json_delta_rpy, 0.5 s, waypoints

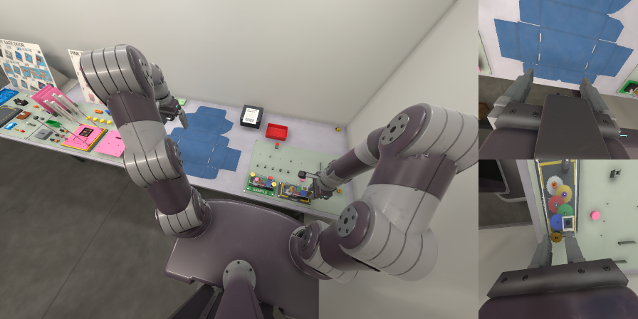R 295 -239 74, 0 0 -100, 100 8 0, 29. L 417 415 213, 0 0 -100, 0 -100 0, 94. Base. Camera 7 15 752, 48 12 -87, 24 -97 0

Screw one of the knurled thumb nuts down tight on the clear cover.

{"right": {"position": {"x": -2.7, "y": 3.5, "z": -1.2}, "rotation": {"roll": 0.7, "pitch": 0.2, "yaw": 61.6}}, "left": {"position": {"x": -0.7, "y": 1.9, "z": -0.6}, "rotation": {"roll": -0.1, "pitch": -0.1, "yaw": 0.0}}, "base": {"forward": -0.1, "left": 0.3, "turn_left": 0.1}}
